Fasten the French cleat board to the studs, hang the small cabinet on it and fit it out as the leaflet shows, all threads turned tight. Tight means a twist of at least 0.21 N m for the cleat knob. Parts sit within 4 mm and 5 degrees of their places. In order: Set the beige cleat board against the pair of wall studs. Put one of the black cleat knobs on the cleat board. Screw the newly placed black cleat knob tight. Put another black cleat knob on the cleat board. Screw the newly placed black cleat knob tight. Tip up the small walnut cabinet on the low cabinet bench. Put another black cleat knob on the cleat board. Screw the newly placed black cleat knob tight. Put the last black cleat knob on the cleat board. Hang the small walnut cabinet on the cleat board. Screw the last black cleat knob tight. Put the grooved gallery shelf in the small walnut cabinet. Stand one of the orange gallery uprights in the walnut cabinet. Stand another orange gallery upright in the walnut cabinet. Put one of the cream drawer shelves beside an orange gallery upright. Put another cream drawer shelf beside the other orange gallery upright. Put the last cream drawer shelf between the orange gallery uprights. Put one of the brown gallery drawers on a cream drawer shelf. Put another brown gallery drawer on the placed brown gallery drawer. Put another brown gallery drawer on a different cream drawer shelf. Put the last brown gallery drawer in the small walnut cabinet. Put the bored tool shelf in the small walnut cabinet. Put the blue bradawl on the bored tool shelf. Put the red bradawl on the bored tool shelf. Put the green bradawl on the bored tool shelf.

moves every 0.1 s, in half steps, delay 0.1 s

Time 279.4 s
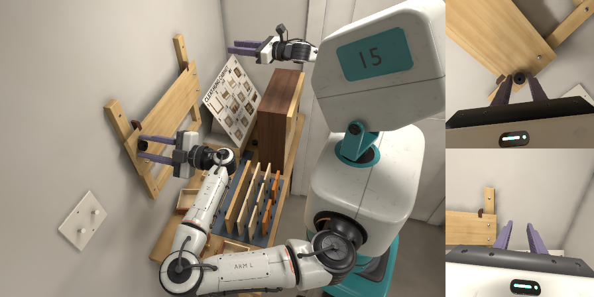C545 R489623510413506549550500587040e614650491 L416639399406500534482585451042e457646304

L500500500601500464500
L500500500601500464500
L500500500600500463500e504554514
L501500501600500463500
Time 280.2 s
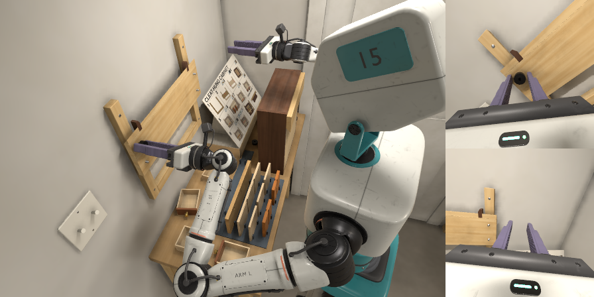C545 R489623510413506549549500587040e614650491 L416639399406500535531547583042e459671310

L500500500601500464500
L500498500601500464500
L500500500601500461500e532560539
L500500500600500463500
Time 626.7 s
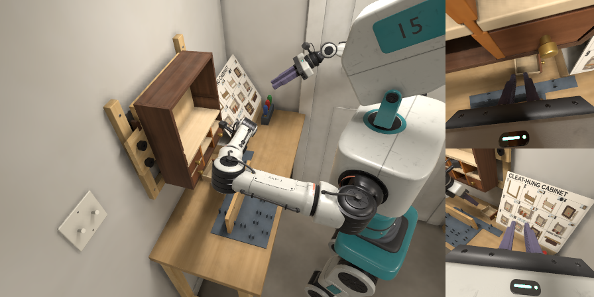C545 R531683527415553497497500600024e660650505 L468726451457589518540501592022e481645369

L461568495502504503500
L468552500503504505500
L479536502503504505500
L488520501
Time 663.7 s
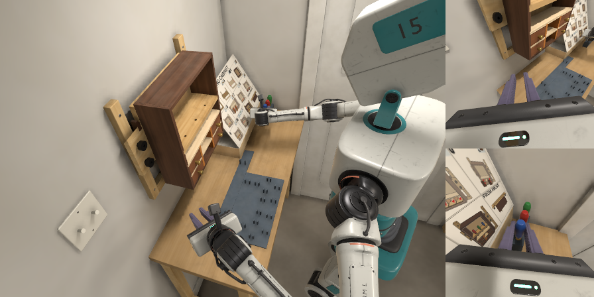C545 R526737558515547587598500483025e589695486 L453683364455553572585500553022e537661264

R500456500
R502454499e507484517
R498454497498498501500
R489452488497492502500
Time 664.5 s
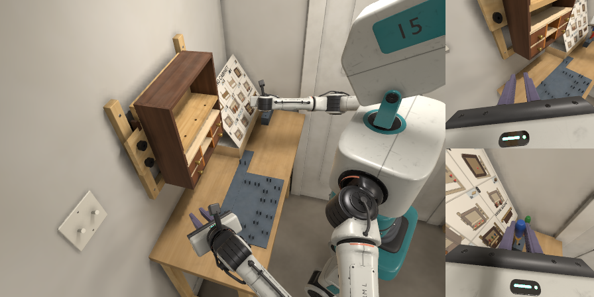C545 R522717552503552586600503495025e595691493 L454683364455553572585500553022e537661264

R448442427485456513500e526488521
R448440424486454515500
R450442420487454513500
R452440419487454513500
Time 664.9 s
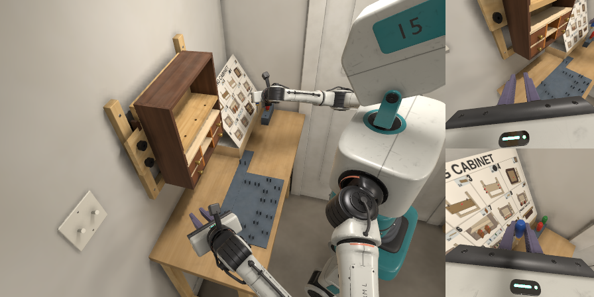C545 R511704537471558576596514526025e601689497 L454683364455553572585500553022e537661264

R454438418490452514500
R458434417491452516500e516486513
R460434413493454515500e508484512
R462430412496456512500e498484508
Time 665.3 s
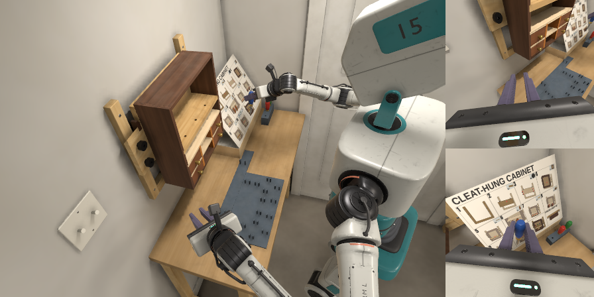C545 R502691519442559556579526556025e604688499 L454683364455553572585500553022e537661264

R463428411500458510500e489484505
R465426413504462509500e478478503
R467426416506466508500
R468426418508468504500
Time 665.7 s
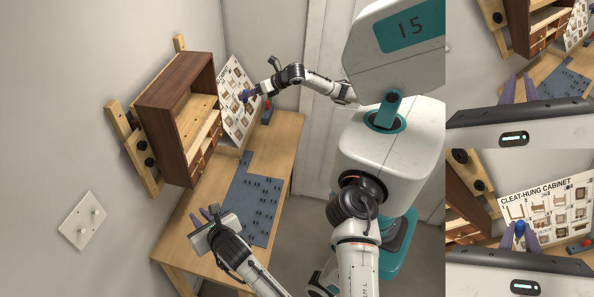C545 R494675500423554534556531577025e601683501 L454683364455553572585500553022e537661264

R467424421511472502500
R469424422514476503500
R467424423516478501500
R465426424517480500500
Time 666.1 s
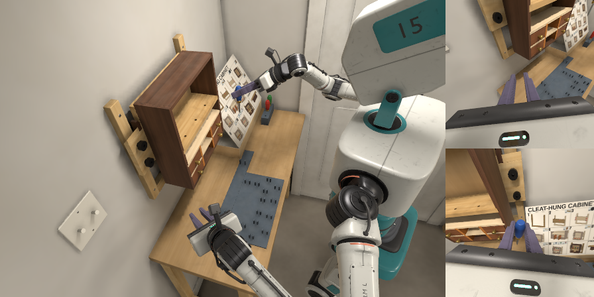C545 R487658482416550521537525589025e590675499 L454683364455553572585500553022e537661264

R466426426517482500500
R466424429519484499500
R465426432521486498500
R462436441518488498500
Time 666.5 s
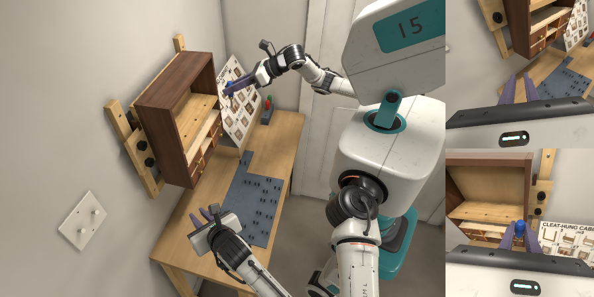C545 R479642466414548516525512596025e577662493 L454683364455553572585500553022e537661264

R462448456514492500500
R466464475510494500500
R469478490506496501500
R477490499
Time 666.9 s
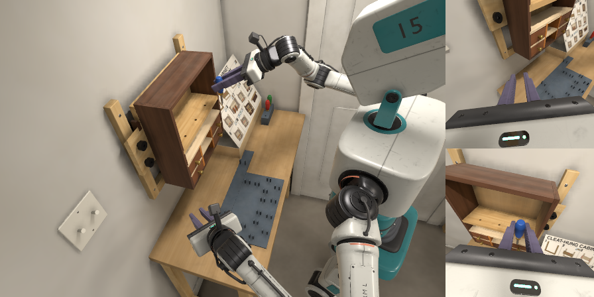C545 R471631456413547516518501598025e568650486 L453683364455553572585500553022e537661264

R487496502
R493500505
hold
hold
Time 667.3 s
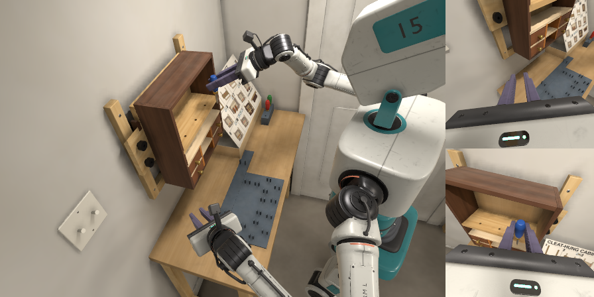C545 R468629456413547515517500598025e566648484 L454683364455553572585500553022e537661264

hold
hold
R490500500
R479502502
R470502506
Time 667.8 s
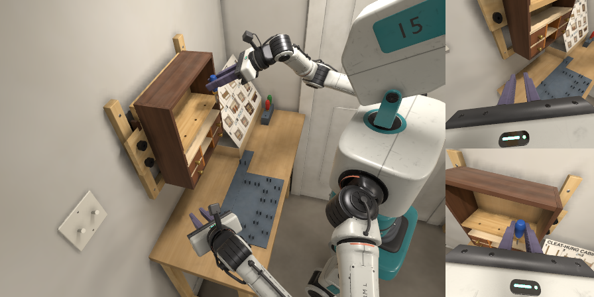C545 R467630456413547515517500598025e566648484 L454683364455553572585500553022e537661264

R464502510
R463502513
R466502514
R475504510
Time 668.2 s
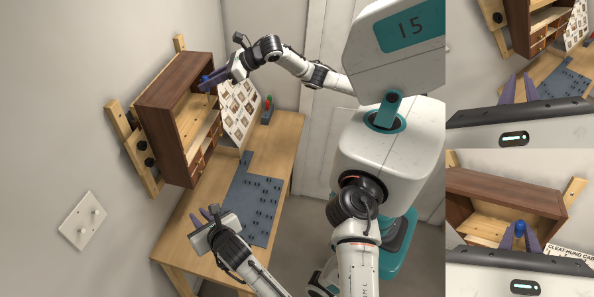C545 R460630458413547515517500598025e564647482 L453683364455553572585500553022e537661264

R483506504
R492512503
R498514501
R501516502
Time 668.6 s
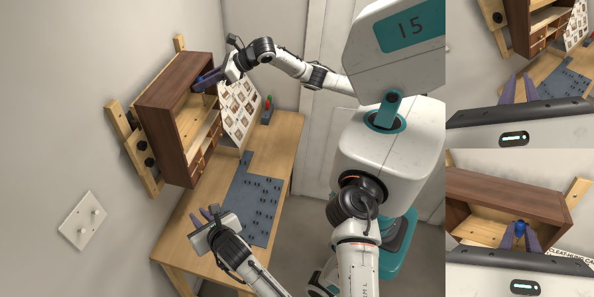C545 R456632459413547515517500598025e563648480 L454683364455553572585500553022e537661264

R501520502499500498500e506508508
R500522500
R500524500497500499500
R499528503497500499500
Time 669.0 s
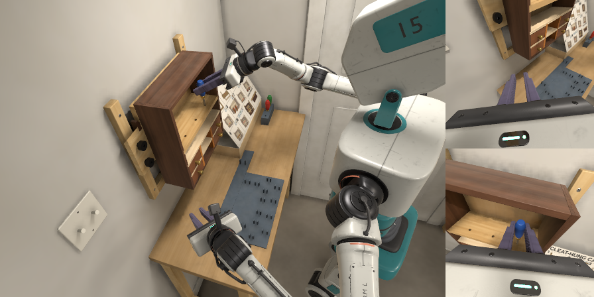C545 R456636460413547515517501598025e564650482 L454683364455553572585500553022e537660264

R499530503497500499500
R501526502497500499500
R500522500
R500518500
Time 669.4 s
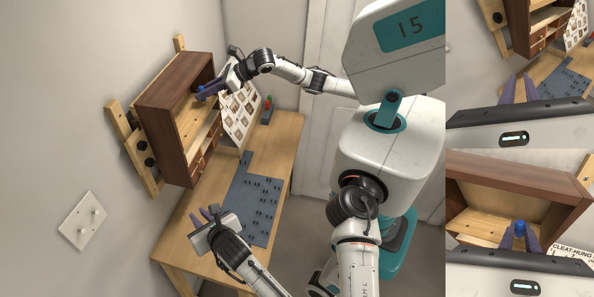C545 R456642460413548514517503598025e565655483 L454683364455553572585500553022e537660264

R500514500
R500508500
hold
hold
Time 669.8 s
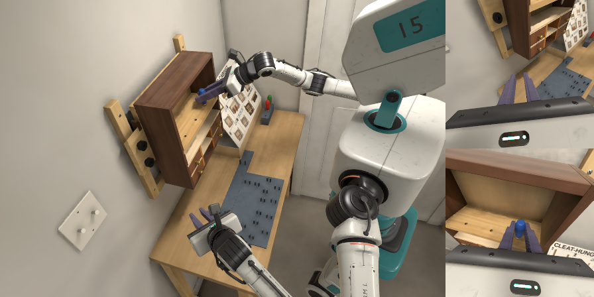C545 R456644460413547514517503598025e566657483 L454683364455553572585500553022e537660264

hold
hold
R500506500499500498519
hold
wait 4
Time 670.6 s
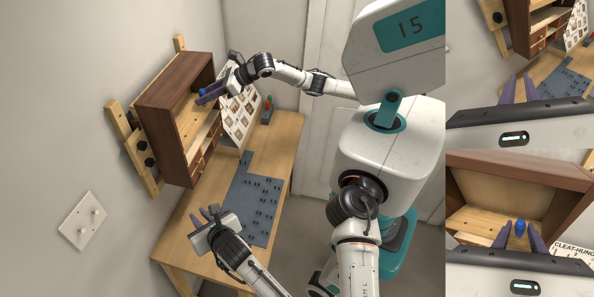C545 R456645460413548514518503598044e566657483 L453683364455553572585500553022e537660264

R503496498
R509492499
R519488496
R531482496
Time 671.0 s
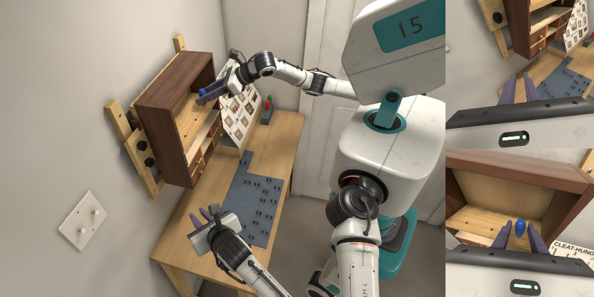C545 R457644460413548514518503598044e566657483 L453683364455553572585500553022e537660264

R542478493
R549474493
R552478498502502499500
R552490508501506497500
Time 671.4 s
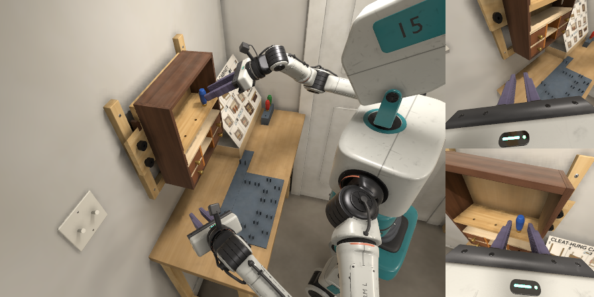C545 R466639458413548514518503598044e568656486 L454683364455553572585500553022e537660264

R547510523497512495494
R544534543495520493500e523510523
R542554558496526491500
R541568571496530491500
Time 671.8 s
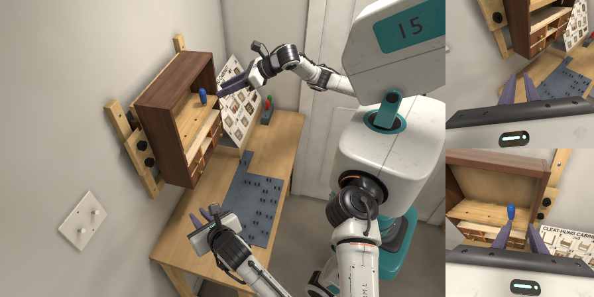C545 R477643465417551523529504596043e572657490 L454683364455553572585500553022e537661264

R540576577496534491500
R540578579496534491500
R540576579497534492500
R541576578497534492500
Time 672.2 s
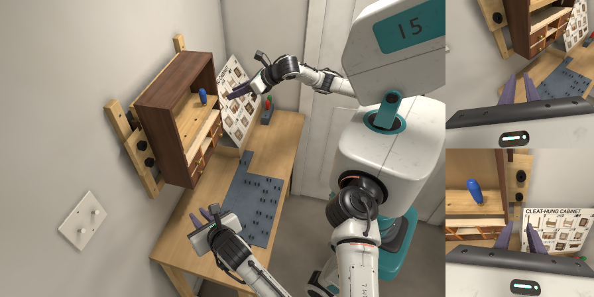C545 R486659482428557540551504586038e579664495 L453683364455553572585500553022e537661264

R541576578498536494500
R540576577500536493500e530528511
R540576577501536494500e532526512
R543574577501536497500
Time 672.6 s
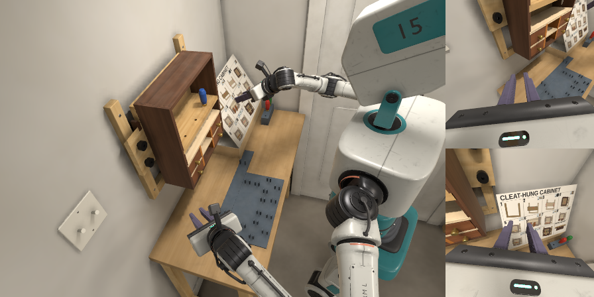C545 R495676499444560557572502569038e586671498 L454683364455553572585500553022e537661264

R543576577501536497500
R542574575502534496500
R542574575503534498500
R544574574504534499500
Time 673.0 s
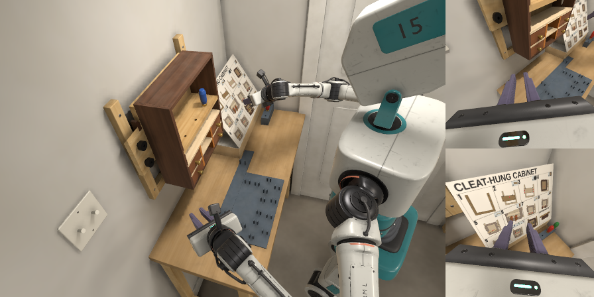C545 R503690514460561569586500550038e592678499 L454683364455553572585500553022e537661264

R544572574504536499500e519522499
R544572574507536500500e513518498
R542572573507534500500
R542572573507532500500
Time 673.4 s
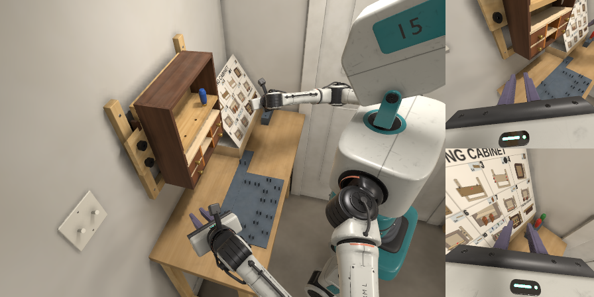C545 R513708532482557580597498522038e596683498 L454683364455553572585500553022e537661264

R542572573508532502500
R544572572511534502500
R541566567511532502500
R535558558508526502500
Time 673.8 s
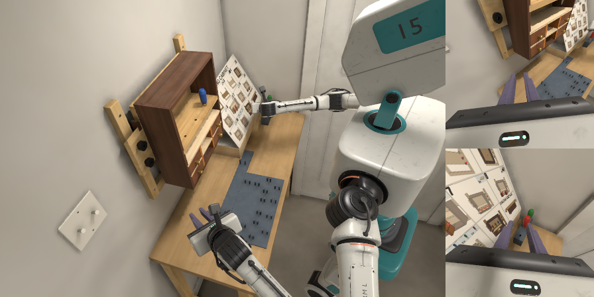C545 R523724548503551586600499497038e596689495 L454683364455553572585500553022e537661264

R526546545508520502500e484504487
R518532529506514501500
R509516516503506501500
hold
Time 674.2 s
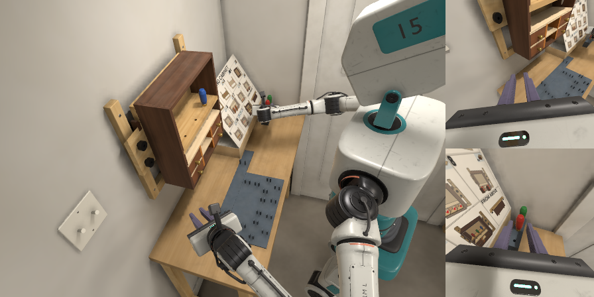C545 R528733557515547587599500483038e593691492 L453683364455553572585500553022e537661264

R500500500500500500500
hold
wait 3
R501502504
R500506510
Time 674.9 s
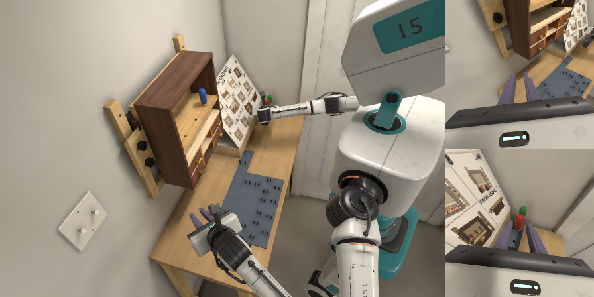C545 R529733557515547587598500483038e592691492 L454683364455553572585500553022e537661264

R502510518
R503512522
R504514531
R504516534
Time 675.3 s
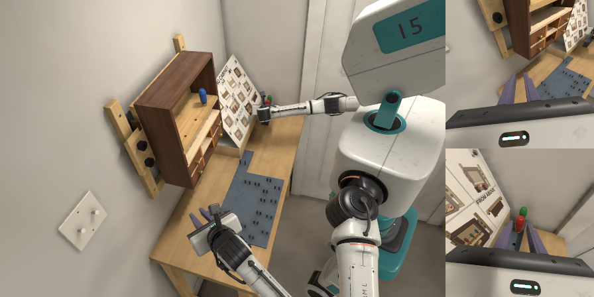C545 R529736562516547587598500483038e592691492 L454683364455553572585500553022e537661264

R504516531
R505514525
R502510518
R501506512
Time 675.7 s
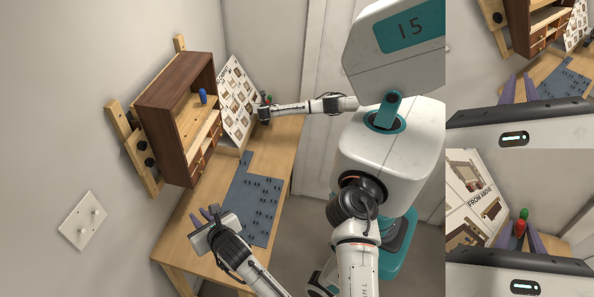C545 R530739568516547587598500482038e591690491 L454683364455553572585500553022e537661264

hold
hold
R500500500500500500462
hold
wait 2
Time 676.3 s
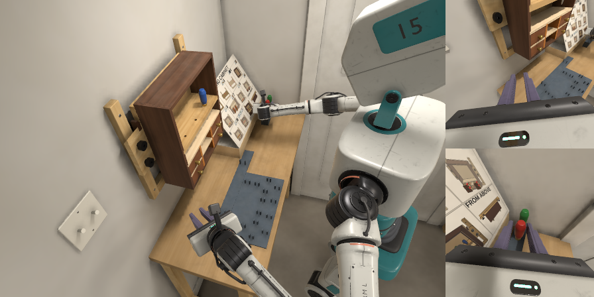C545 R530739569516547587598500483038e590690491 L454683364455553572585500553022e537661264

hold
hold
hold
R500496500
R500490500
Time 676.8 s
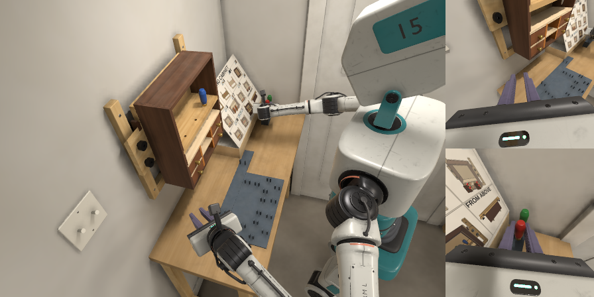C545 R530739569515547587598500483025e590690491 L454683364455553572585500553022e537661264

R500478500
R500470500
R501462502
R500458500
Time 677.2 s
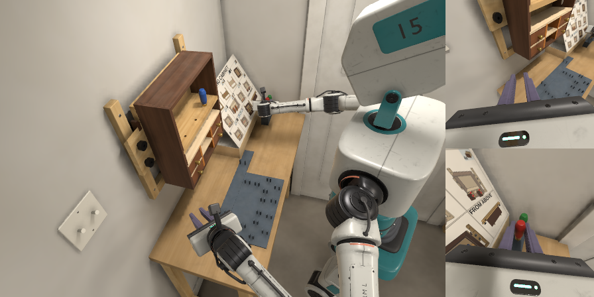C545 R530734569515547587598500483025e591689492 L454683364455553572585500553022e537661264

R500454500
R499454498500500500500
R494454487498496501500e514482517
R489456474496490501500
